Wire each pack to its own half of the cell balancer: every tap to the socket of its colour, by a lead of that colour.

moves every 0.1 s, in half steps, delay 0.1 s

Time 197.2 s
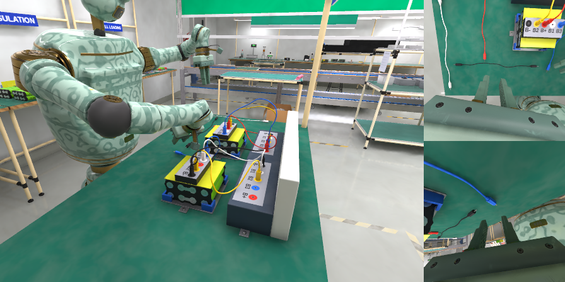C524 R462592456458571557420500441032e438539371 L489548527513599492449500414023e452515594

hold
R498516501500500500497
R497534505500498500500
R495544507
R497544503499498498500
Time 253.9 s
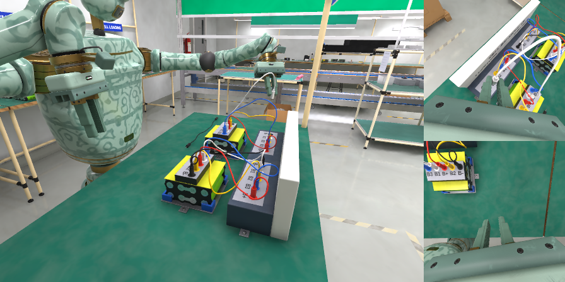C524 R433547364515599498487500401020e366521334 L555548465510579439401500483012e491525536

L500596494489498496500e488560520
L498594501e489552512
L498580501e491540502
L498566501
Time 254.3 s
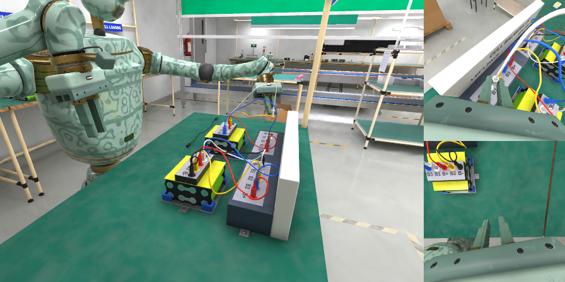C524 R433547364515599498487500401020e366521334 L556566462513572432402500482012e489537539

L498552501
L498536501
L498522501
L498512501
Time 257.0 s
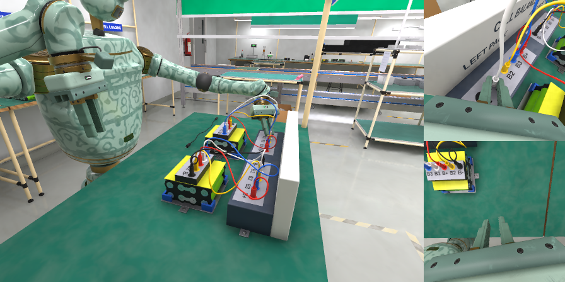C524 R433547364515599498487500401020e366521334 L556586461514571431402501481012e486547536

L498498501504500502500
L498494501
hold
hold
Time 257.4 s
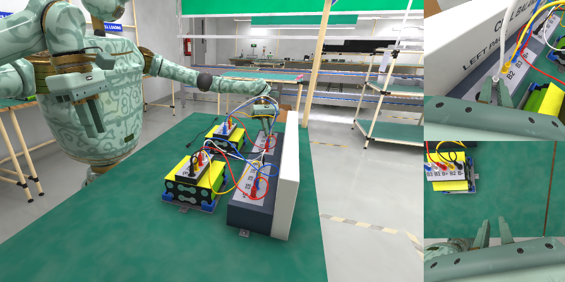C524 R433547364515599498487500401020e366521334 L556586461513572432402500481012e486547537

L498494501500500500512
hold
hold
hold
hold
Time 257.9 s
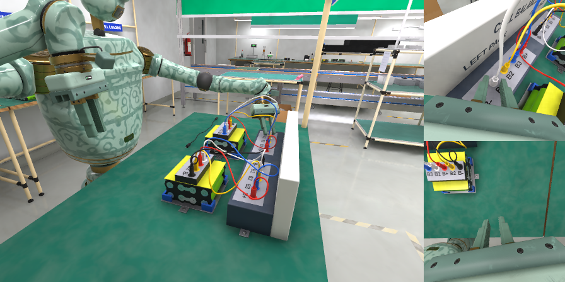C524 R433547364515599498487500401020e366521334 L556586462513572432402500481024e486546537

hold
hold
L497492515
L500486531
L512484545
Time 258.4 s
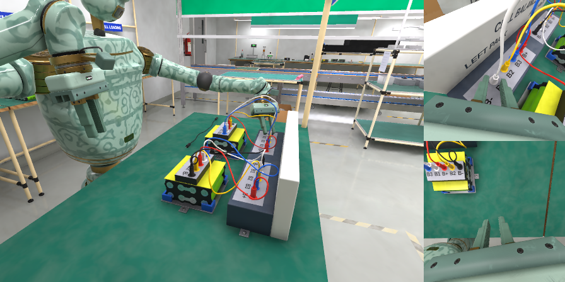C524 R433547364515599498487500401020e366521334 L556585464513572432402501481024e486546538

L523480551
L516458562
L500436571500498500500
L478426566506490500500e485464578
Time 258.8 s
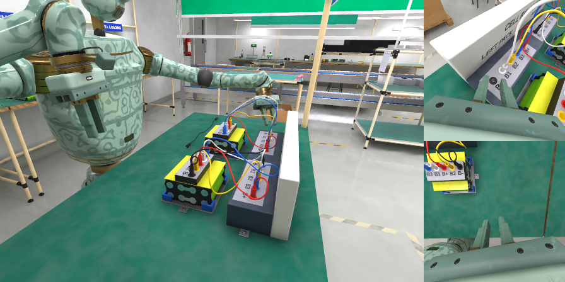C524 R433548364515599498487500401020e366521334 L559578476513572432402500481024e486543543

L458430546514480504507e481458582
L448444526516474507500
L448460510518472508500
L453468501518470508500
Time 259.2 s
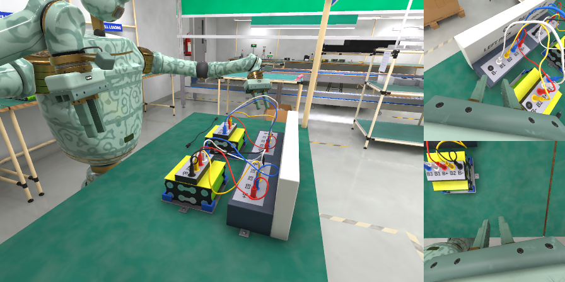C524 R433547364515599498487500401020e366521334 L550564485521579442406500465031e483536559

L458474497518468508500
L461476497519468510500
L462478496518470511500
L461480494517470514500
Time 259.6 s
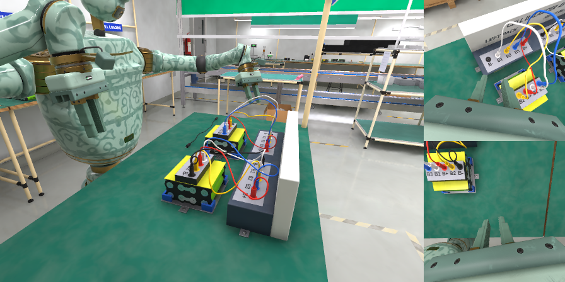C524 R433547364515599498487500401020e366521334 L541558485528587460417501444031e482528562

L462482493516470515500
L462480493515468514500
L462482496515468514500
L459482495514468517500
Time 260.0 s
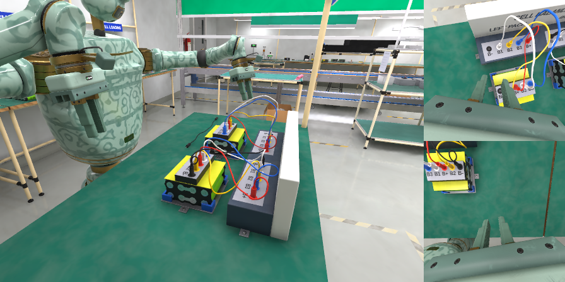C524 R433547364515599498487500401020e366521334 L533554483526594477433500426031e484521559

L461484494513468518500
L461486494510468518500
L459488495510468518500
L458488494508468519500
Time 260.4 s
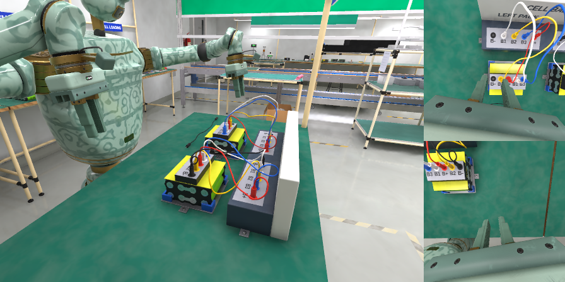C524 R433547364515599498487500401020e366521334 L524551482518598491453500412031e486512553

L458490494507470520500
L459492495507470520500
L459494495507468520500
L458496494504468520500
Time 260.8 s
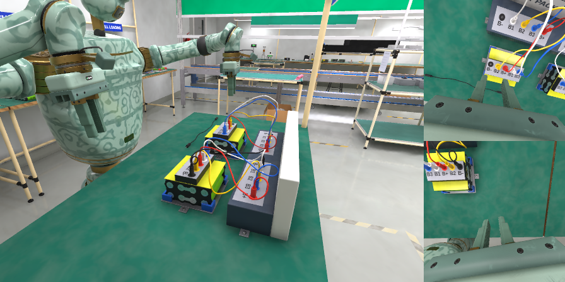C524 R433547364515599498487500401020e366521334 L515550481504600499475500403031e486505548

L461498494503472519500
L476500497502482512500
hold
hold
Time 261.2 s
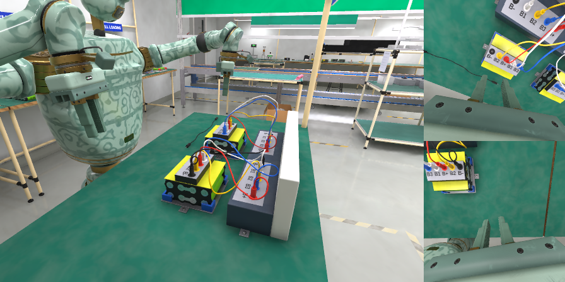C524 R433547364515599498487500401020e366521334 L509549480494600501492500400031e486501546

hold
L480502498499488508500
L462504496500474518500
L458506494500468521500
L459508493498468520500
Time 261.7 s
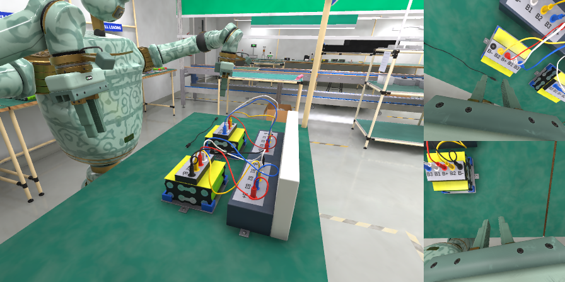C524 R433547364515599498487500401020e366521334 L505550479487599500501500400031e486500547

L459510495498470520500
L461512497496470520500
L462516496493468519500
L462518496493468519500
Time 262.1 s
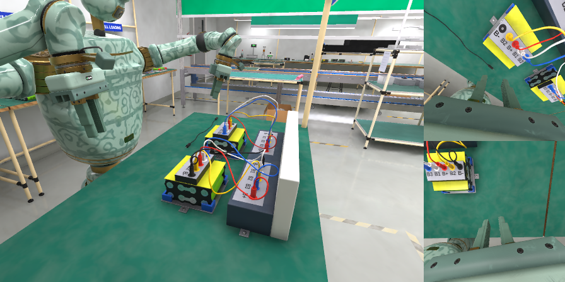C524 R433547364515599498487500401020e366521334 L496553478473596493525500403031e485501549

L465520496493470519500
L466522495490470519500
L468524496490468519500
L469526498489468518500
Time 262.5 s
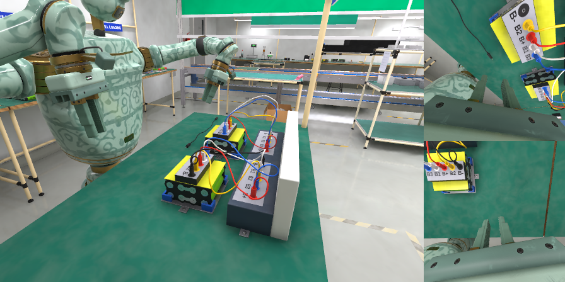C524 R433547364515599498487500401020e366521334 L489557477463590479548500412031e484506556

L471530496487468516500
L472530495487470516500
L473530496486470515500
L475534498485468513500
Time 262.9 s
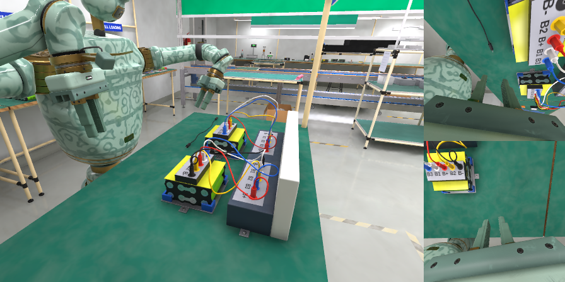C524 R433547364515599498487500401020e366521334 L482564476458583462567500426031e481513564

L475538498485468513500
L475542498483468511500
L473552496483470511500
L473562496482470510500
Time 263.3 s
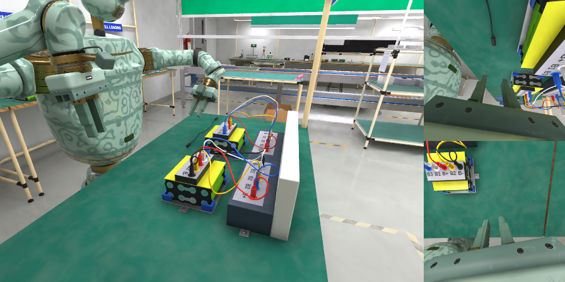C524 R433547364515599498487500401020e366521334 L477572475462573443583500444031e475521574

L475568498485476507500
L477566498491486505500
L485552497496492501500
L490536498
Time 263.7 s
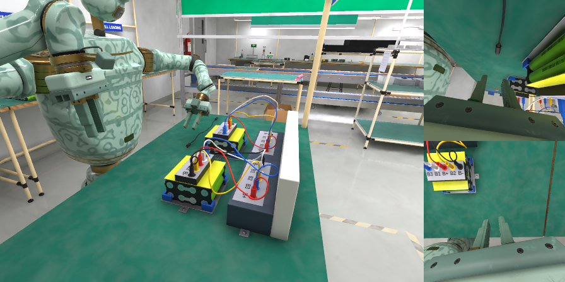C524 R433547364515599498487500401020e366521334 L471587474469565430591500460031e470529579

L493520501
hold
L500500500
hold
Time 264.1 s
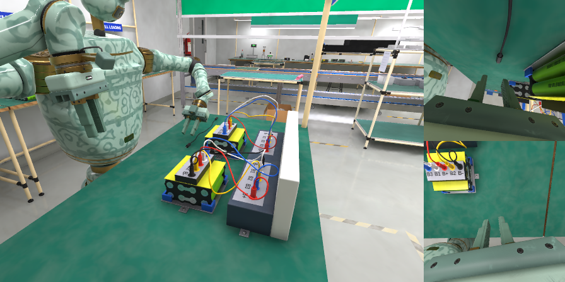C524 R433547364515599498487500401020e366521334 L470592474470564429592500461031e470532579

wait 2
L500516500500496500490
L500534500500494500500
L500544500500492500500
L500546500500492500500
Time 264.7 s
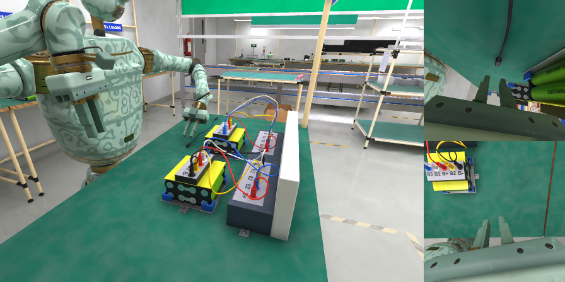C524 R433547364515599498487500401020e366521334 L470596474472564429593500463021e470533578

L499540498500494500500
L497532500
L500522503
L501512502
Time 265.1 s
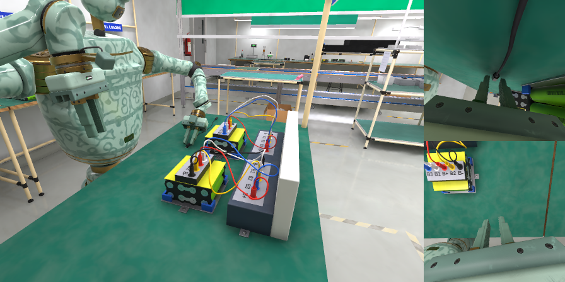C524 R433547364515599498487500401020e366521334 L470605474475564428594500467021e470537577

L500510500
L500510500503500500479
hold
L498510501
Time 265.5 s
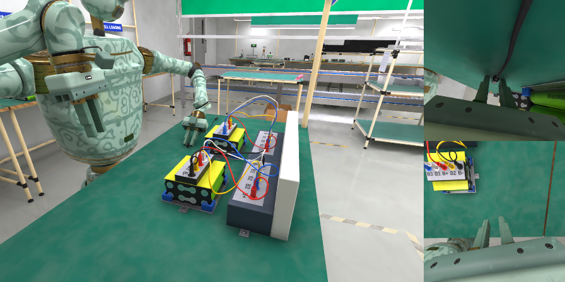C524 R433547364515599498487500401020e366521334 L470605474475564427594499467017e470538577

hold
hold
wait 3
L498486501
L500458503503502500500
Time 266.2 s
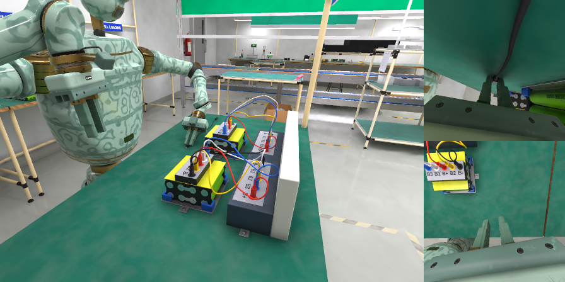C524 R433547364515599498487500401020e366521334 L470605474475564427594500467012e470538577

L503432503510510497500e510452499
L505426509519518492500
L508436512525522489500
L508452512525524489500
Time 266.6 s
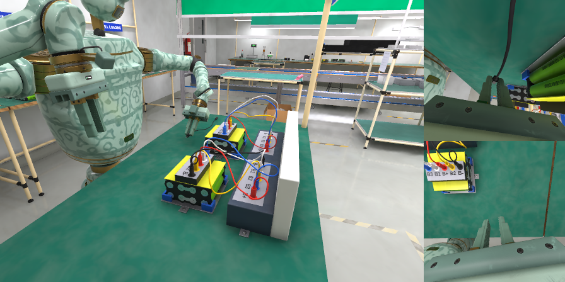C524 R433547364515599498487500401020e366521334 L471592475472572437591499459012e472529577

L508462512524526488500
L509466513524526485500
L510468515524524485500
L511470517523524483500
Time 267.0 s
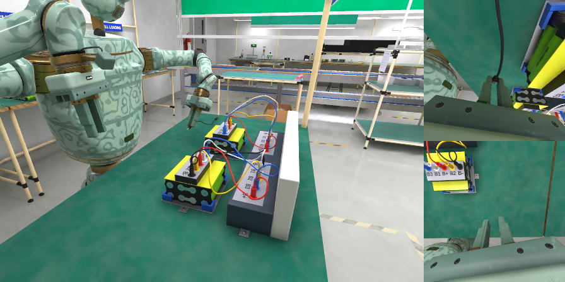C524 R433547364515599498487500401020e366521334 L473583478470585457582499443012e476521572

L511472517521524482500
L513472518521524482500
L516472518521524482500
L519474516520524480500
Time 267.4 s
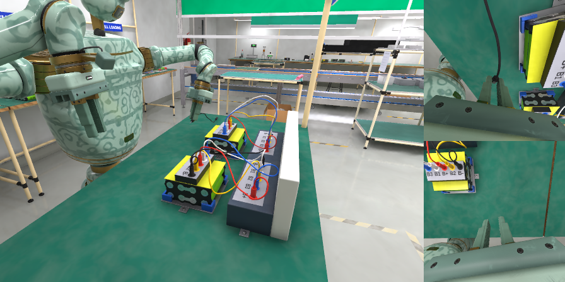C524 R433547364515599498487500401020e366521334 L476577482476594476570500429012e480512566

L522476513519524479500
L523478512517524477500
L526480512515526477500
L529482509515526477500
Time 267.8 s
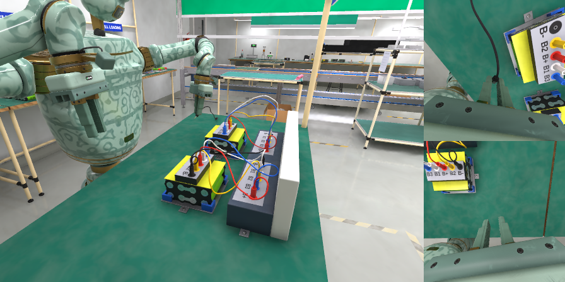C524 R433547364515599498487500401020e366521334 L481572485490599493556500417012e482505560

L531484508513524476500
L531486505513522476500
L532488504512524474500
L534488503509524474500
